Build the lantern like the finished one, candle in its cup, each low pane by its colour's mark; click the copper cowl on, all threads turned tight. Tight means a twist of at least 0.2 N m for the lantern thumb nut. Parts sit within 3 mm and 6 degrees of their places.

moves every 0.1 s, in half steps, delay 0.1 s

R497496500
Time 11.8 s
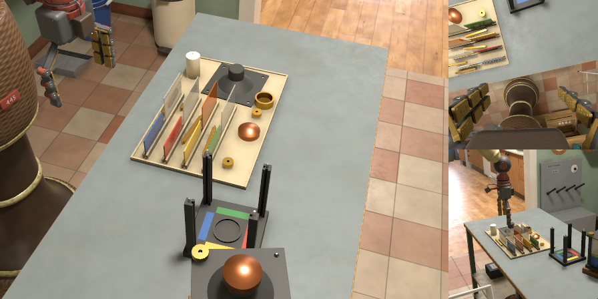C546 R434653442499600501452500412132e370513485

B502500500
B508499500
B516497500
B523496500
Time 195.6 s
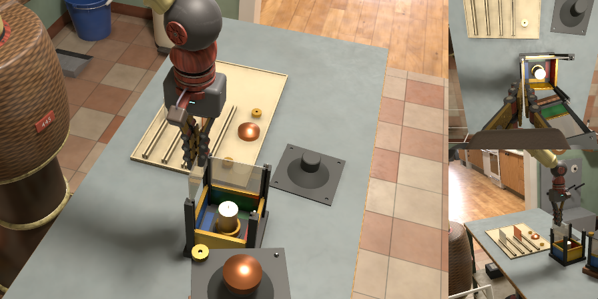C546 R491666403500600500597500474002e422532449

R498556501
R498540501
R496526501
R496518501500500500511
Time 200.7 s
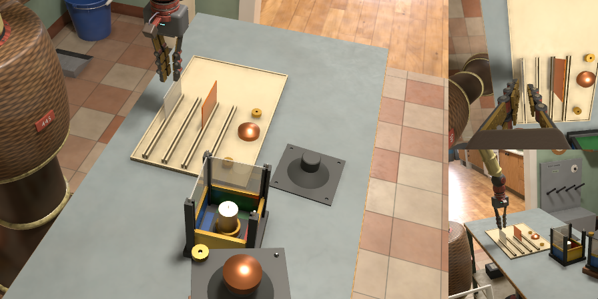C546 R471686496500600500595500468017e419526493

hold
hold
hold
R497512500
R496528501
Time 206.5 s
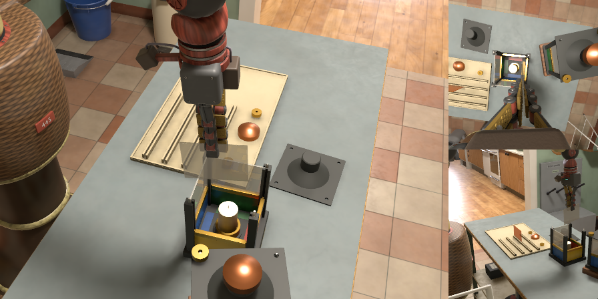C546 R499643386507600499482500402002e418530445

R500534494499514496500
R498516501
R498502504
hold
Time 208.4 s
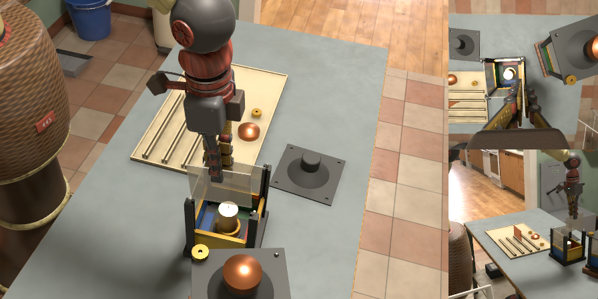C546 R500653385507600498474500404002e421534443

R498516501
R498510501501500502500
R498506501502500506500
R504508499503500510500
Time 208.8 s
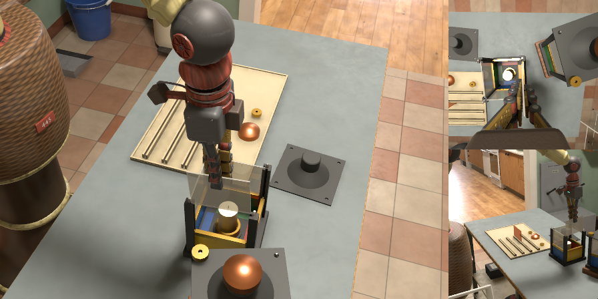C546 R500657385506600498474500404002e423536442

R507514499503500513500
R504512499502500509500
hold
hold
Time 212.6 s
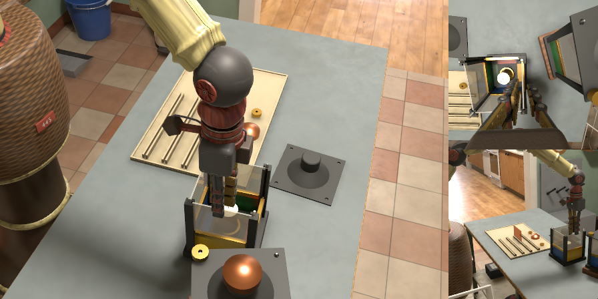C546 R502671385499600500477500403017e429544439

R496444529500472500500
R495448549500466500500
R493466572498464501500
R492486589498462501500
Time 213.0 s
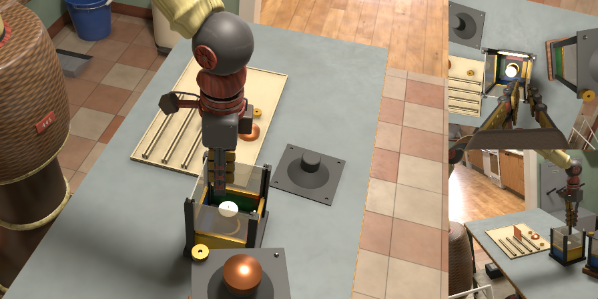C546 R501660393500600500499500400017e425536446

R493504603501462502500
R493512609501464502500
R491516610500464500500
R489516610502464499500
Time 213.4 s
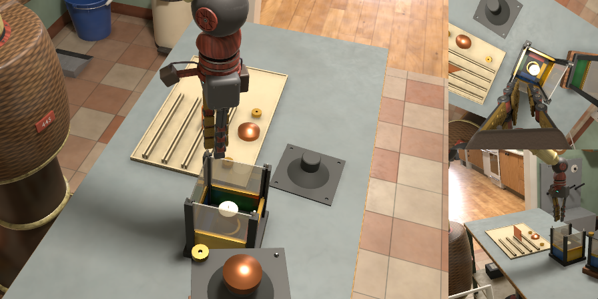C546 R500662415499600499526499404017e424530458

R489514610503464500500
R490514608503464500500
R492516607502464499500
R490518608503464500500
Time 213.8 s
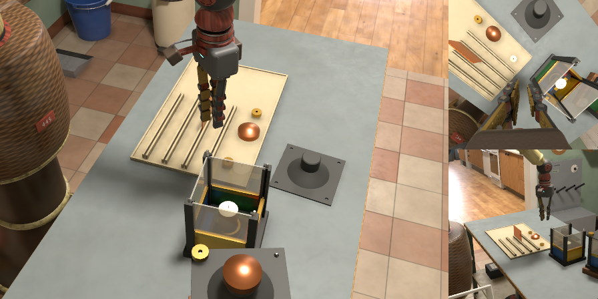C546 R498666439500600499552499414017e423527468

R490514608501464502500
R490514608500464500500
R489516610502464499500
R490516608503464500500
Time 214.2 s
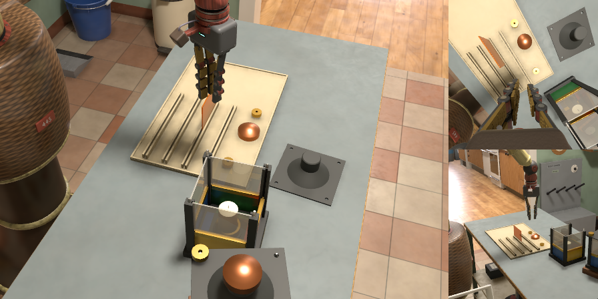C546 R497670460499600499571499429017e423526477

R492522602503462500500
R493532590503462500500
R492546565503466500500
R496554538502472499500
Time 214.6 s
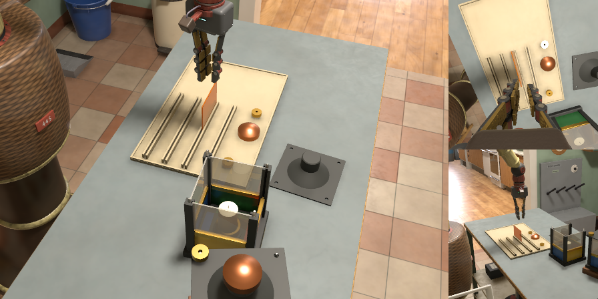C546 R495677484499600499589500455017e426529488

R496550517502478499500
R497534505502486499500
R497514500502492499500
R497502500502498499500
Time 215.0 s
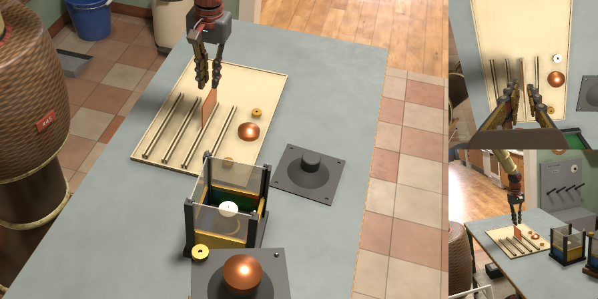C546 R495686488500600500595500468017e430533489

hold
hold
hold
hold
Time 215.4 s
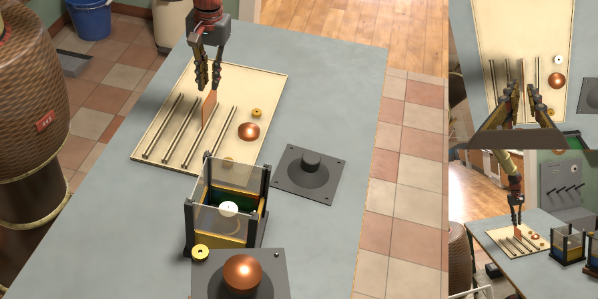C546 R495687488500600500595500468017e431534489

R497496497
hold
hold
hold
R497510500
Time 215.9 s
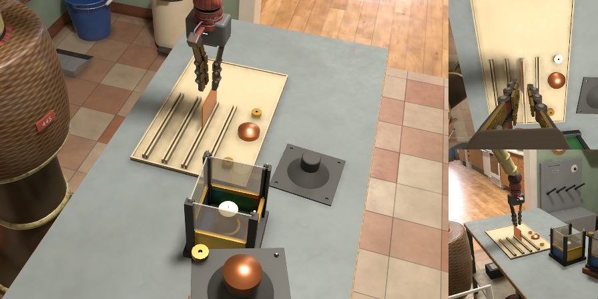C546 R495687488500600500595500468017e431534489

R496526501
R494534502
R496534501
R497528500
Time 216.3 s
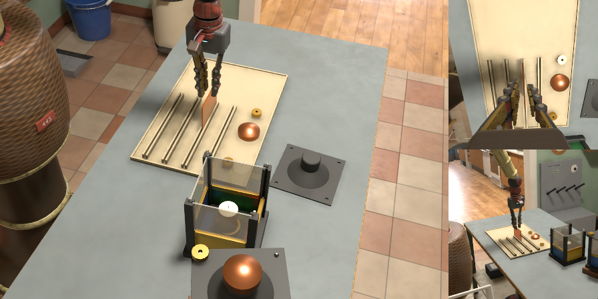C546 R495694488500600500595500468017e434538489

R496522498
R497510500
hold
hold
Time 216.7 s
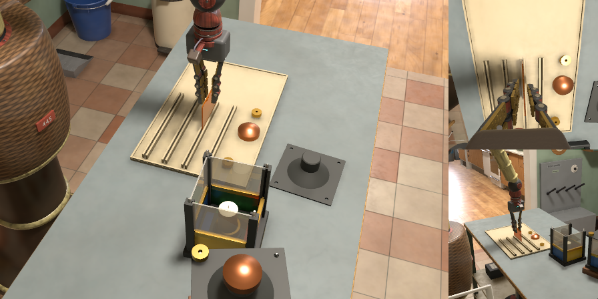C546 R495697488500600500595500468017e436540489

R496496498500498500483
hold
hold
hold
hold
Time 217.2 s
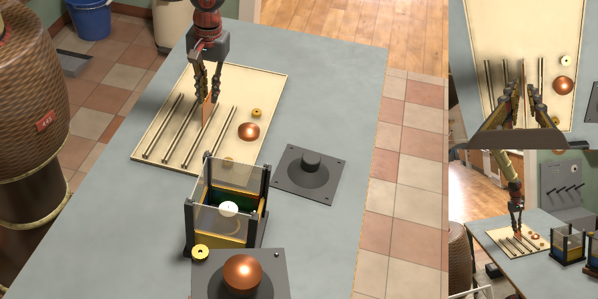C546 R495697488500600500595500469013e436540489

hold
hold
hold
hold
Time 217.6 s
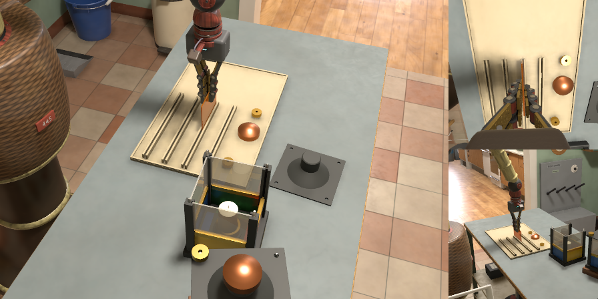C546 R495697488500600500595500469002e436540489

hold
hold
hold
hold
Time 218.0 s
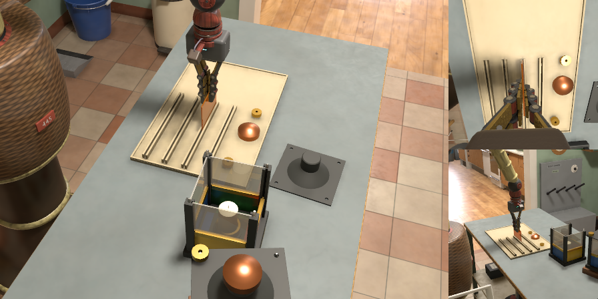C546 R495697488500600500595500469002e436540489

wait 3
R496482501
R496468501
R497462500
R496464498
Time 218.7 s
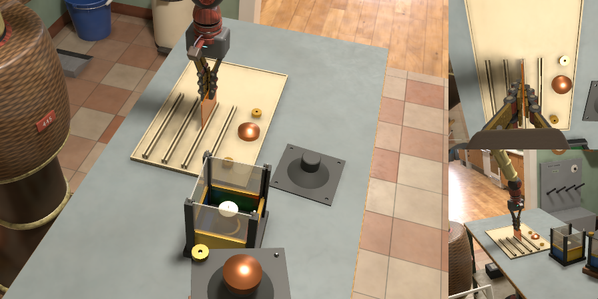C546 R495693488500600500595500469002e433537489

R499452493
R502436487
R505418475
R508410457
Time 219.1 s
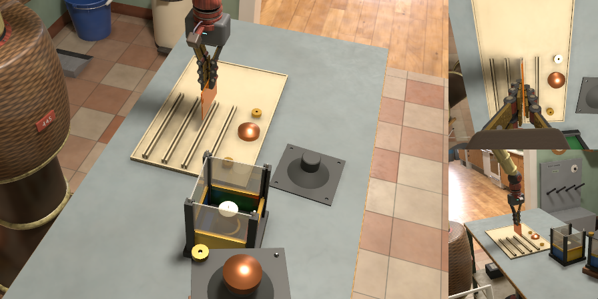C546 R495682486500600500595500469002e427530488

R515416437
R517430422501498502500
R523446410503498500500
R525458403
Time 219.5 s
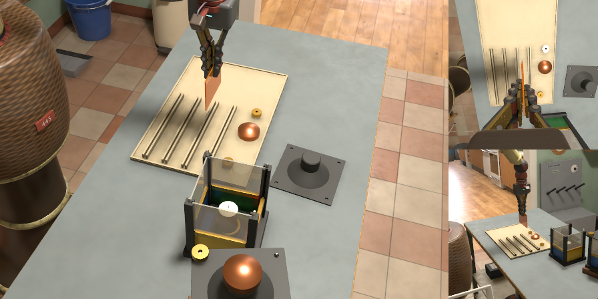C546 R499666472500600501595501470002e422525480

R525466400502498499500
R522466400
R522466400
R523466401499498498500
